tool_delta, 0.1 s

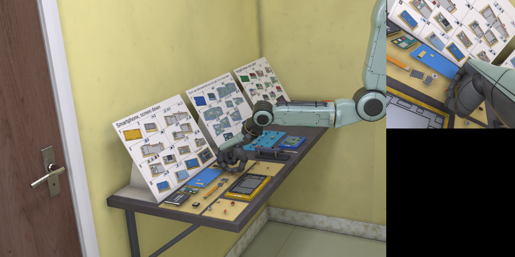R 90 638 1521, 0 100 0, -81 0 58, 0, tips 22 47 129, 25 65 131, 8 51 86, -13 48 76. Base. Camera 649, -2 29 96, 100 9 0

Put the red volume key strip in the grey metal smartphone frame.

R501499497500500500501t501503499i501497498m500500496r500500498 B500500500
